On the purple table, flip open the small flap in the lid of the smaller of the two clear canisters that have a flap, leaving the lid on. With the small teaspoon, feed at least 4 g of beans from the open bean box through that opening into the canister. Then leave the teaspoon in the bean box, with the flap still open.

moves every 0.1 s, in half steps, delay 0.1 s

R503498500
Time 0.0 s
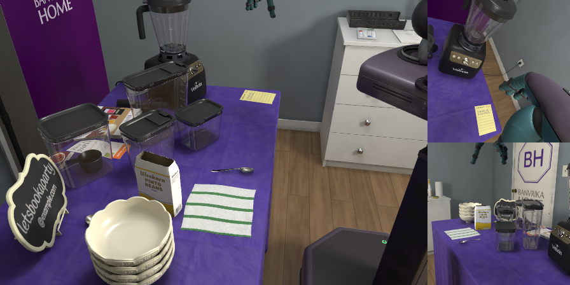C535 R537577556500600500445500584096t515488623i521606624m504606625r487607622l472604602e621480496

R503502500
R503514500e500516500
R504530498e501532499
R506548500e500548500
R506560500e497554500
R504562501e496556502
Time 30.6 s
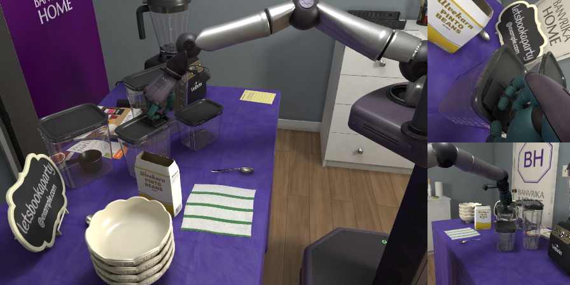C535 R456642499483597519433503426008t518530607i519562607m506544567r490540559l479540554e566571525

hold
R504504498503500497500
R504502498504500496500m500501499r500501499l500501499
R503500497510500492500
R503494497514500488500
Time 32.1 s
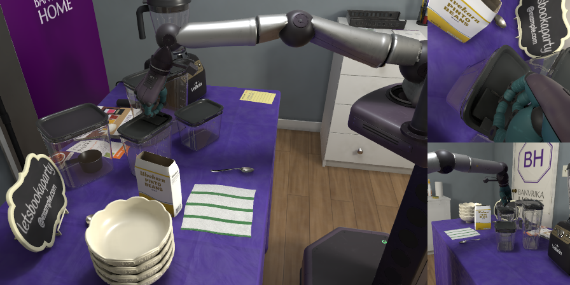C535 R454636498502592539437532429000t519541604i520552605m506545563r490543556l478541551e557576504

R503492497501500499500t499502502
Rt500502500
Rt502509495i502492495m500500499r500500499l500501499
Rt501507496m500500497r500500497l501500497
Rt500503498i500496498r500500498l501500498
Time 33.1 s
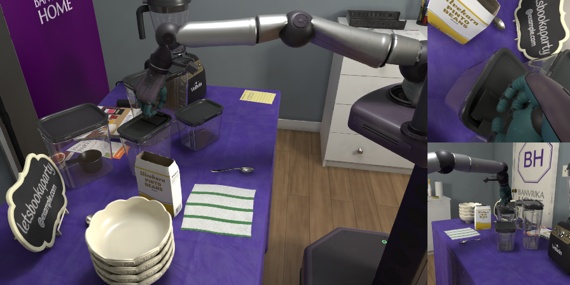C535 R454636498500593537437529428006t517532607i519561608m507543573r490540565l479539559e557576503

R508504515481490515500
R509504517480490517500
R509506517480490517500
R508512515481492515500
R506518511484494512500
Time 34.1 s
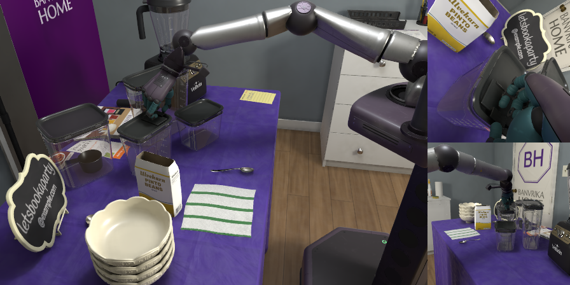C535 R455641502482597517442504419013t517528606i518566608m507544574r490540566l479539560e564575524

Ri499500500
Ri499500500
Rt500499501
hold
R504506498t500502501i500497500
Rt500504501i500495500
hold
Ri500496500
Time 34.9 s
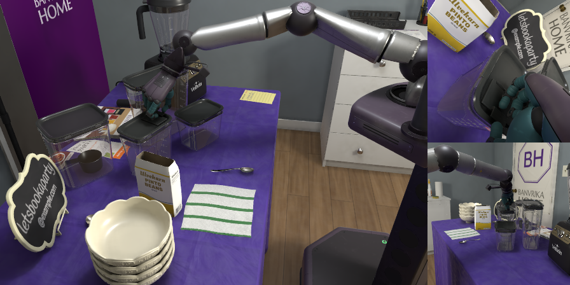C535 R455642502482597517442503419010t517529605i518564607m507544574r490540566l479539560e564575524

Rt500503501i500496500
Ri501496500
Rt501500501i500499500
Rt502507498i502492496m500500498r500501498l500501498
Rt503514494i503486492m500500497r500500497l501500497
Rt502517491i503483489m500500497r500500497l501500497
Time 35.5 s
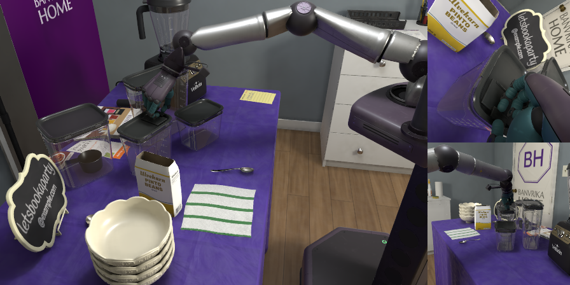C535 R455642502482597517442503419005t517532605i518559607m507544573r490540566l479539559e564575524

Rm500500497r500500497l501500497
Rt503519490i504480488m500500497r500500497
Rm500500497r500500497l500500498
Rm500500497r500500497l500500498
hold
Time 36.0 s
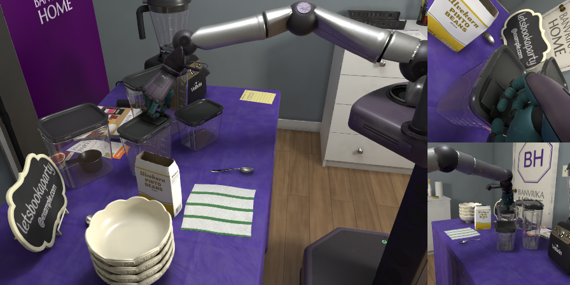C535 R455641502482597517442503419004t517533606i519560608m507544568r490540561l479539555e564575524

Rm500500497r500501497l500501498
hold
hold
R503508497503498497500m500501498r500501499l500501499
R503506497505498494500
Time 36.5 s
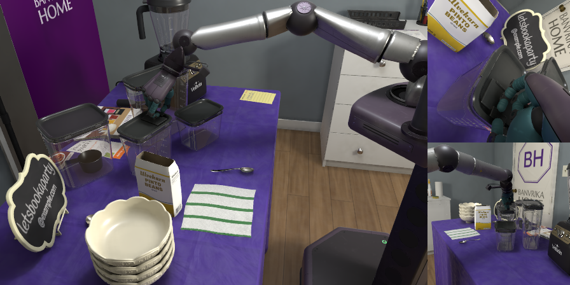C535 R455641502482597517442503419004t517533606i519560608m507544564r490541557l479540552e564575524

R503502497512500489500
R503500494516500488500r499501499l500501499
R503498494522500485500
R501494496523500486500
R500490494523500486500
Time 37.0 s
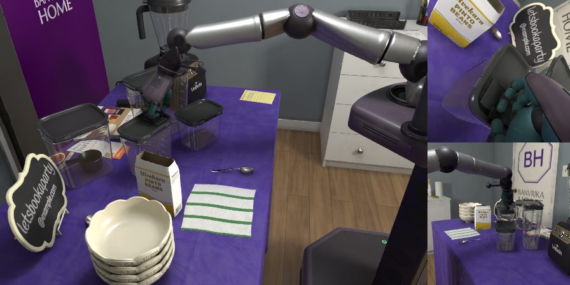C535 R455641502489596526443515419004t518532608i519558608m507545563r490542556l478542551e561575518

R500484494519500488500t501520486i503482488r500501500
R500478492515500489500
R498476490t500517488i502486491m500501499r500501499
R499478489t500512492i501490494l500500499
R498482487t500509494i500492495
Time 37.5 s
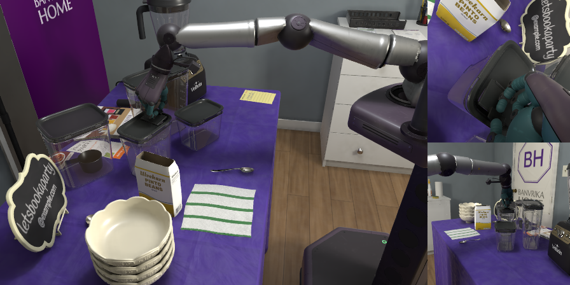C535 R454638501497593536445529422004t518533608i520558609m507545562r490543556l478542551e557579506

R499486489
R500490492i502490494l501500501
hold
hold
hold
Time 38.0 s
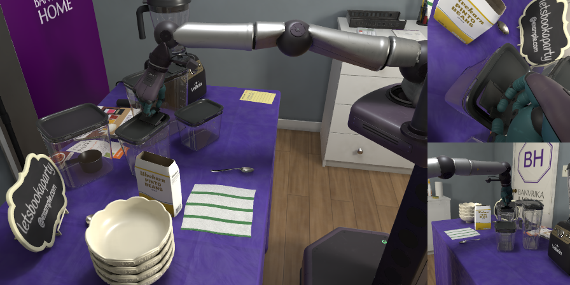C535 R453636499497593537445529422004t517533606i518559609m507546562r490543555l478542551e555582501

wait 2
R506496500501500501500
R507496501503500503500
R509498502506500503500
R509498505507500501500
R507498504507500501500
